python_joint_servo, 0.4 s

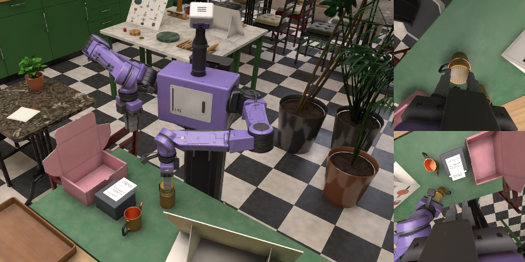R joints 140 32 66 98 95 110 -137, 443 -107 340, 0 0 -100, -37 -93 0, 16. L joints 97 28 81 105 -54 -100 -137, 446 42 118, 0 0 -100, 90 44 0, 40. Torso joints 717. Base. Camera 1367 506 1089, -77 -29 -57, -38 92 4
right.servo_j([2.443, 0.558, 1.149, 1.715, 1.667, 1.927, -2.387])
right.gripper.move(0.016)
left.servo_j([1.701, 0.491, 1.414, 1.830, -0.948, -1.744, -2.398])
left.gripper.move(0.040)
torso.move(0.717)
base.move(0.000, 0.000, 0.000)

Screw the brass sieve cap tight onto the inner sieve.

right.servo_j([2.448, 0.557, 1.150, 1.713, 1.668, 1.932, -2.390])
right.gripper.move(0.015)
left.servo_j([1.738, 0.487, 1.426, 1.817, -0.898, -1.774, -2.336])
torso.move(0.715)
